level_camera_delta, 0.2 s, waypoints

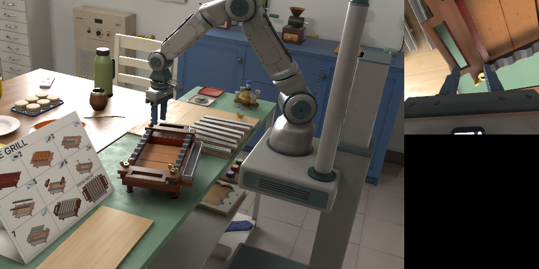R -110 660 1509, 0 100 0, -50 0 -86, 43. Base. Camera 802, 3 43 90, 100 -7 0

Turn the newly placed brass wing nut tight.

R475500501500510500501
